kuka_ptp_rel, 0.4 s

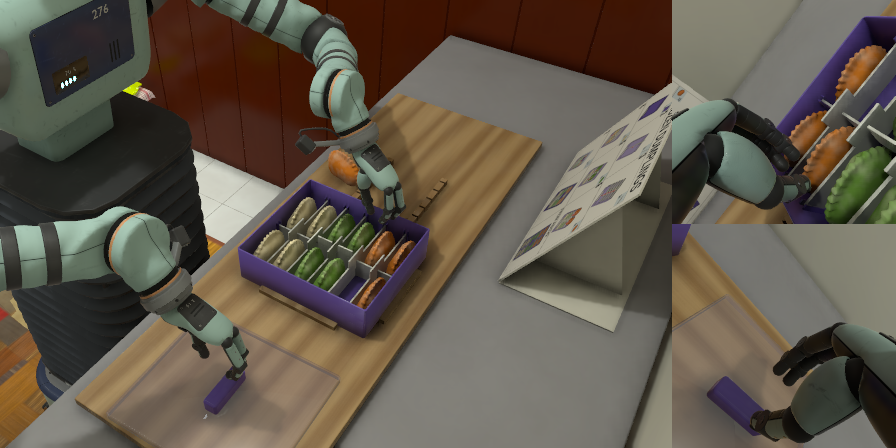R joints 68 70 -73 114 64 -70 90, 523 -234 102, 0 0 -100, 100 3 0, 36, tips 13 15 104, 18 64 105, 4 63 105. L joints 53 40 -42 102 62 -95 77, 557 126 106, 1 0 -100, -99 15 -1, 14, tips 13 -26 104, 18 -53 106, 3 -53 105. Torso joints 245. Base. Camera 928 -603 842, -38 62 -68, 85 53 1

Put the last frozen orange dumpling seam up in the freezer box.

R: GRIP(36.0)
L: PTP_REL {A1 -4.39, A2 7.84, A3 2.82, A4 4.90, A5 7.69, A6 10.76, A7 -21.57}
L: GRIP(14.3)
